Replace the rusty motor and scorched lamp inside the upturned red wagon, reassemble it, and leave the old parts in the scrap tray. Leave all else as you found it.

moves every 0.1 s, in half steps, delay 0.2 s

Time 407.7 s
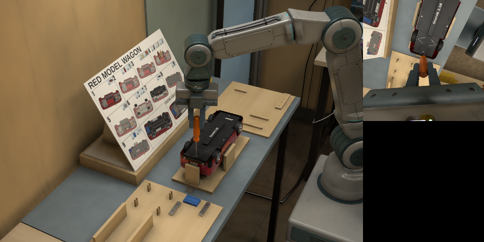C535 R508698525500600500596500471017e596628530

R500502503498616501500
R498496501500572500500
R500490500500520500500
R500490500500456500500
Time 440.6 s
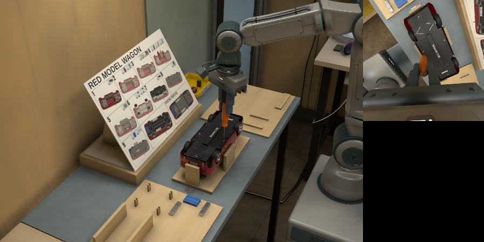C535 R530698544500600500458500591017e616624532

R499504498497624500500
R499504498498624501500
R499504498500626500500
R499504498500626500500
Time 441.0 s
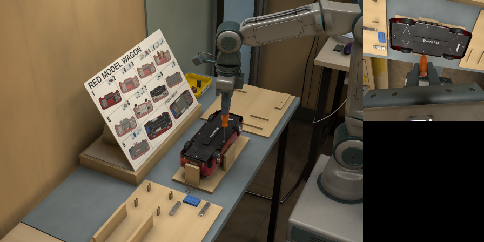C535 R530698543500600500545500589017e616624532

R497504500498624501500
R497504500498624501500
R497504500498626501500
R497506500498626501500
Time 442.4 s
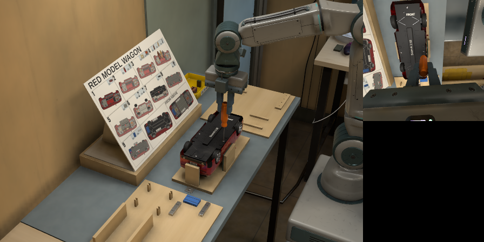C535 R529698543500600500590500456017e615624532

R496470485497500503500
R489476470494500502500
R482488445488500504500
R473498422483502508500
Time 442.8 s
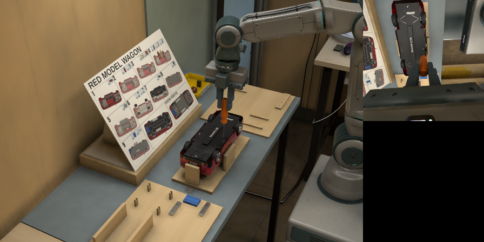C535 R528693540499600498590500456018e616624532

R465508397478502510500
R458516382474502513500
R459530379473502514500
R460542381473504514500
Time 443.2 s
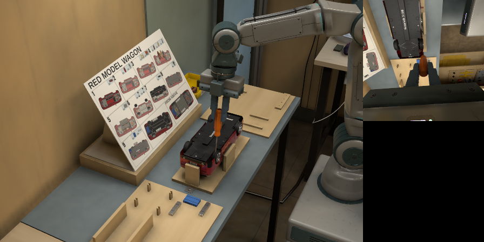C535 R521694520492598484589499455018e613624532

R459554386473504514500
R460560391476502515500
R466560401477502513500
R472554415480502511500
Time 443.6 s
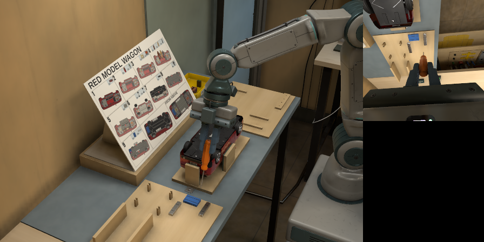C535 R513705496483593466588499453018e606625531

R478548438486502509500
R484544461492502506500
R494542479495500504500
R498540491497500503500
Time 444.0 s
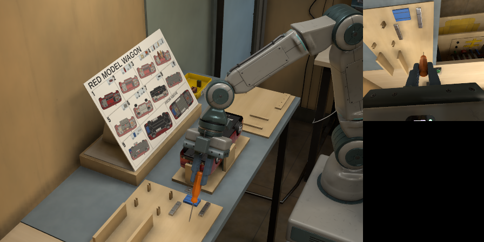C535 R508715482477587457588500452018e598627531

R499538498
R498530501
R501518502
R501506502
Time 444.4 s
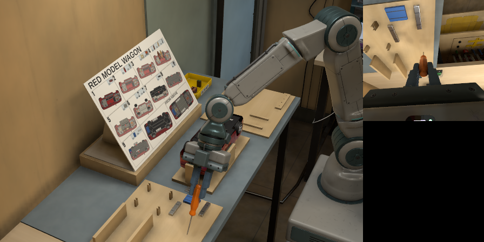C535 R507723480476587456588500452018e594628531

hold
hold
R506510513512502493500
R513522528523502487500
R516536539532500482506
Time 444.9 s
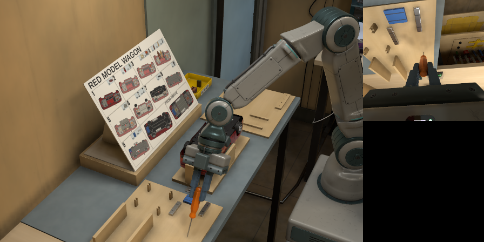C535 R508724481476587457588500452018e593629531

R518544542538500480500
R519548536539500479500
R518548529538500480500
R513546523533500481500
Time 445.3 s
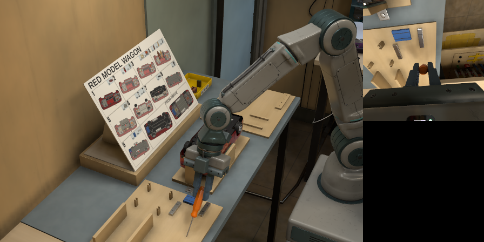C535 R511731488488597478587500451018e589630527

R508538517527502486500
R506522511517500492500
hold
R501502502
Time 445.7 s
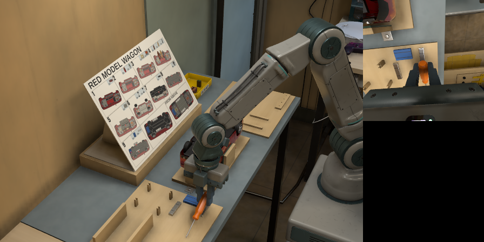C535 R514740493500600499587500451018e582634523

hold
R500498500
R502484499
R500466497
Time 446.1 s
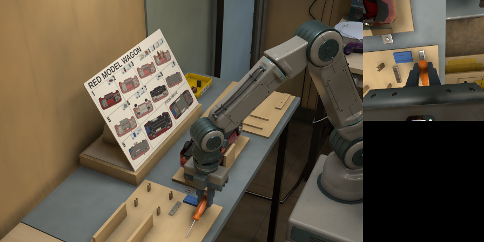C535 R514740493500600500588500452018e582634523

R503444500
R506432508
R520446528501500502500
R536468551503500503500
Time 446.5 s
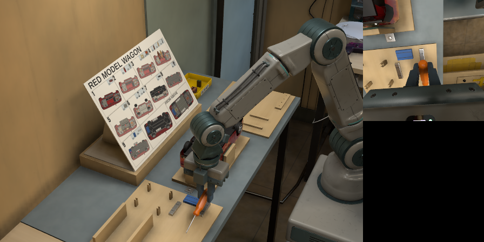C535 R514732493500600500587500452018e587631524

R553486575504500505500
R567496595503500507500
R574502605503500507500
R577504608505500506500
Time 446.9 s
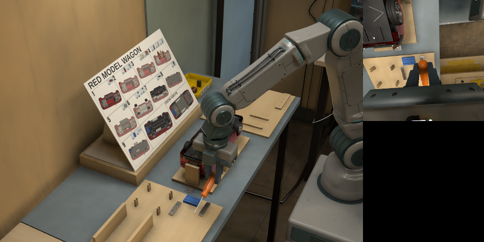C535 R523726505497600502588504452018e602626528

R576512606505500506500
R572522601505500506500
R559530586505500506500
R544534564504500505500
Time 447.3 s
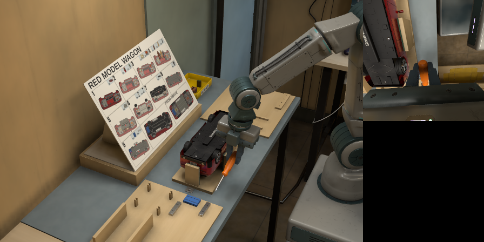C535 R539728528491600505587510452018e621624531

R526534538
R511532517
R502528506
R498526501
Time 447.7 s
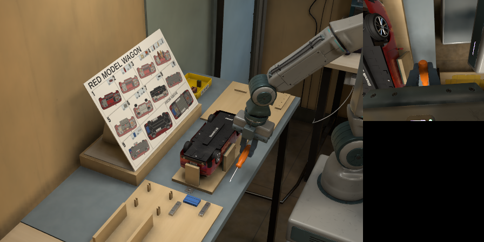C535 R547735539488599506587513452018e624624531

R496522501
R496522501501500502500
R498524501
R498524501
